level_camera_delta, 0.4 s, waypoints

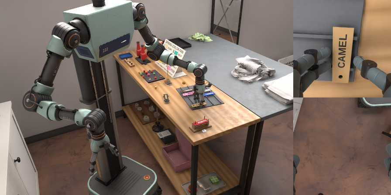R -249 830 845, 0 100 0, 61 0 80, 126, tips 0 -75 146, 12 74 147, -12 74 147. L 284 943 1464, 0 100 0, 26 0 -97, 34, tips 0 26 145, 12 -25 147, -12 -24 146. Base. Camera 976, -4 51 86, 100 7 0

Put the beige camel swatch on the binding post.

R500500500t500500500i500500500m500500500 L500511500500500498491t500496500i500505499m500504500 B500500500
